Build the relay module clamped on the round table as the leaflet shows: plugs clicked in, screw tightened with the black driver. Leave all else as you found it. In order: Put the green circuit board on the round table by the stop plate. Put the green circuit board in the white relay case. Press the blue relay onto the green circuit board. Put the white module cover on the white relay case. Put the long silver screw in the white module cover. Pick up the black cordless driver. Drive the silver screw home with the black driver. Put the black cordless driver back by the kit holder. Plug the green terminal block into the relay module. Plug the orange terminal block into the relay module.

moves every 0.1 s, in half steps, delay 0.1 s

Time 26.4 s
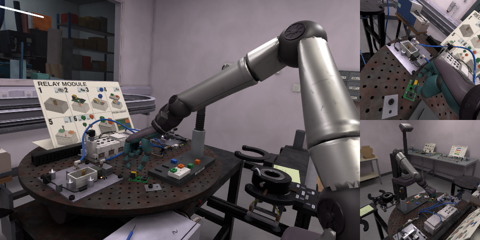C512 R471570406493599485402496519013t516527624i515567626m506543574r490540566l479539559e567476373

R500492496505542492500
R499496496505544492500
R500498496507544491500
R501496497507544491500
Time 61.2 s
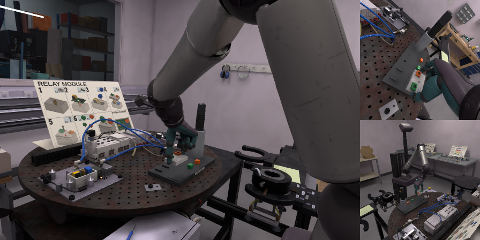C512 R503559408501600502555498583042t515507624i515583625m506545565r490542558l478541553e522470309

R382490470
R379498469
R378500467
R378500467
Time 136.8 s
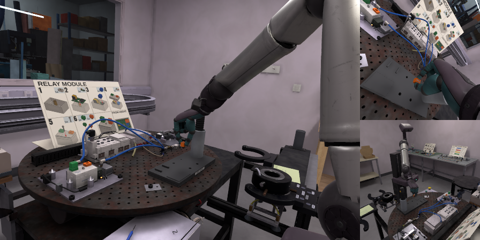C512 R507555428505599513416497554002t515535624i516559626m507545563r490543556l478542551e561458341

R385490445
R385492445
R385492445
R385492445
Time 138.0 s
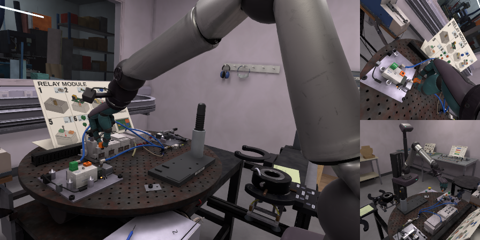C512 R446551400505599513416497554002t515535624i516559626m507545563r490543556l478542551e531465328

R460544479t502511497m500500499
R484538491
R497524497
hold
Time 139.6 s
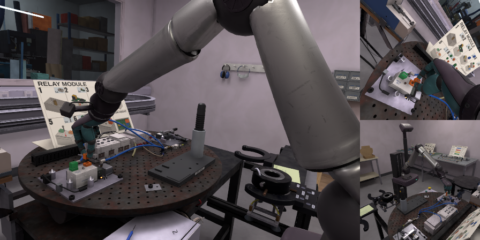C512 R438559397505599514416497554002t516535625i516559626m507545562r490543556l478542551e523470327

hold
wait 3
R504504500501500502500t503516494i502485494m500500501
R506508500500502504500t503520492i503481492
R506512498i503480492
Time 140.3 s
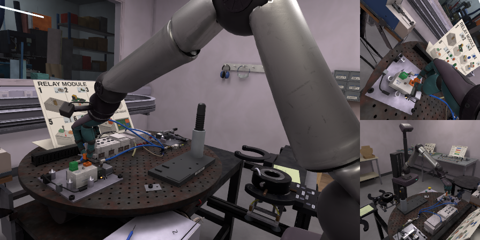C512 R438559397505599514416496555002t516535624i516559626m507545563r490543556l478542551e523470327

R506512498
R504510499501500502500m500500499
R503508501
hold
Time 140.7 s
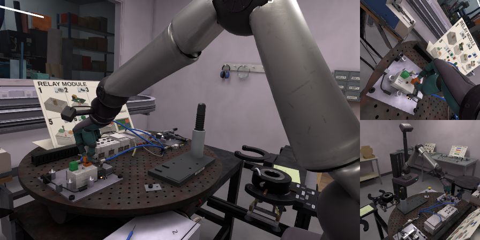C512 R439562396503599513417495555001t516536624i516559625m507545563r490543556l478542551e523470327

hold
hold
hold
R502504499
R502508499
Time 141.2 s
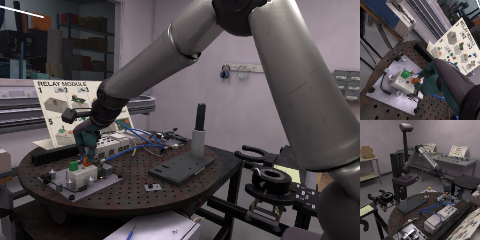C512 R439562396503599514417495555001t516536624i516559625m507545562r490543556l478542551e523470327

R504512499
R504516499
R504520499
R504522499
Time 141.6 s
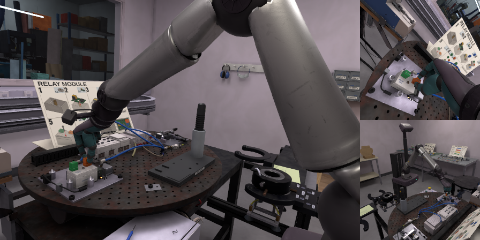C512 R439563396502599514417494555001t516536624i516559625m507545562r490543556l478542551e522470327

R504522499
hold
R504510500
R504502500
R503496501t501519493
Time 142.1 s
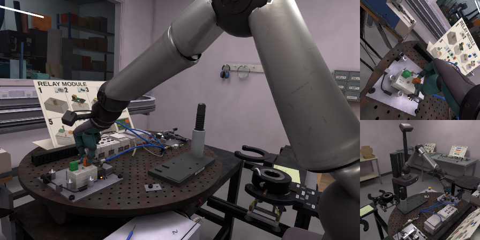C512 R439563396502599514417493555001t516536624i516559625m507545562r490543556l478542551e522470328

R503492501
R502492499
R504492499
hold
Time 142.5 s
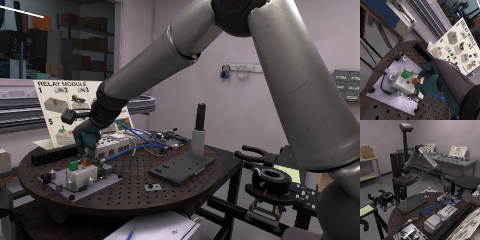C512 R439563396503599514417495555001t516536624i516559625m507545562r490543556l478542551e522470327

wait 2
Rt501510497i502490497
Rt499500500i500499500
Rt500498500i500502500
R503496501t500496500i499504500
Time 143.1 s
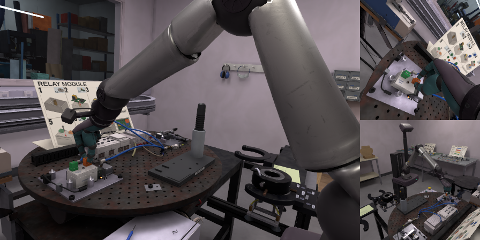C512 R439562396503599514417495555003t516535624i516560626m507545562r490543556l478542551e523470327

Rt500495499i499505499m500500502r500499502l500499501
Rt500495500m500497504r500498504l500499503
Rm500500505r500499503
Rm500498506r500497504l501499506
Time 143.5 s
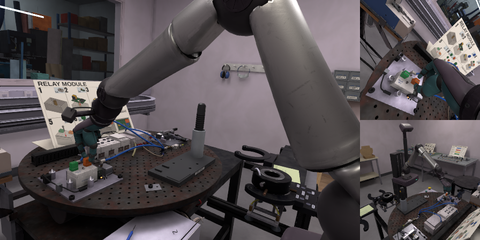C512 R439562396503599514417494555010t515530624i515565625m507544564r490542558l478541552e523470327

Rm499500507r500499505
Rl500500503
Rm499501504r500501503l500500502
Rm500501502
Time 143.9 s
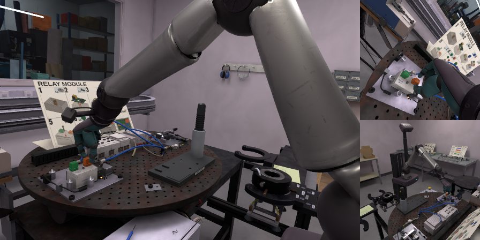C512 R439562396503599514417495555011t515528624i515566625m506543572r490540564l478540558e523470327

hold
Rr500500501l501499501
R502492499t500487500i500512500
R502480499t500481500i500518500
R502456499
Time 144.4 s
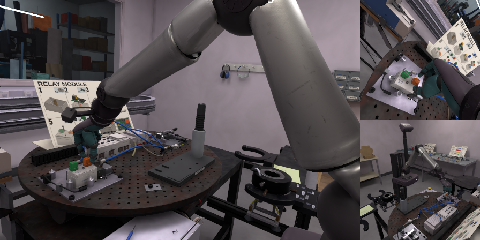C512 R439561396503599514417495555022t515521624i515572625m506544574r490540566l479539560e523470327

R504430500t500492500
R509408495
R518398485
R530398472
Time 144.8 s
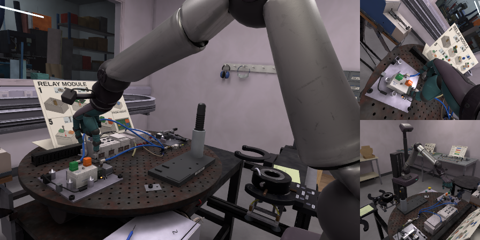C512 R440549396503599514417494555039t515509624i515584625m506544574r490540566l479539560e527467326

R546406457
R558422444
R565440435
R561458441
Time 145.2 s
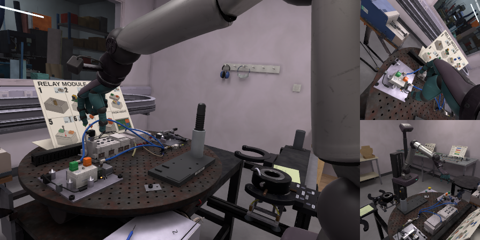C512 R447534388502599514417494555039t515509624i515584625m506544574r490540566l479539560e538461320

R549474454
R532486471
hold
hold
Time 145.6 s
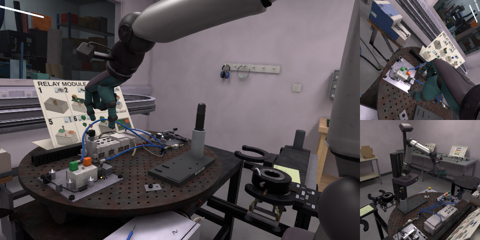C512 R455529380502599514417494555039t515509624i515584625m506544574r490540566l479539560e550457315

hold
hold
hold
hold
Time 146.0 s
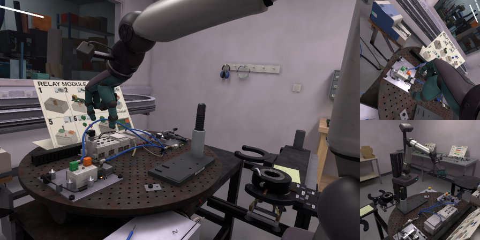C512 R455529380503599514417495555039t515509624i515584625m506544574r490540566l479539560e551456315

hold
hold
hold
hold
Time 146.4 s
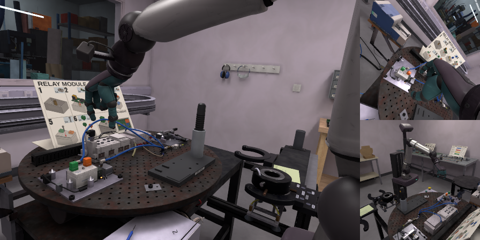C512 R455529380503599514417495555039t515509624i515584625m506544574r490540566l479539560e551456315

done
